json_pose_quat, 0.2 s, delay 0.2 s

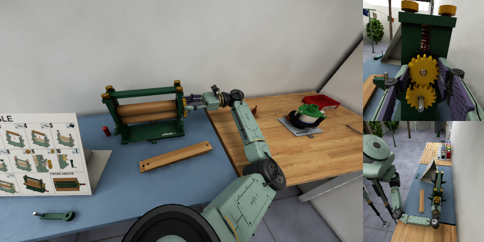R 722 -128 163, 1 100 -1, 100 -1 9, 47. Base. Camera 237 -16 515, 72 -13 -68, -18 -98 0
{"arm": {"position": [0.722, -0.128, 0.163], "rotation": [0.473, -0.481, -0.521, -0.523], "gripper": 0.047}, "base": [0.000, 0.000, 0.000]}

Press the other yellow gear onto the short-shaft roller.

{"arm": {"position": [0.722, -0.135, 0.163], "rotation": [0.474, -0.479, -0.524, -0.521], "gripper": 0.038}, "base": [0.000, 0.000, 0.001]}
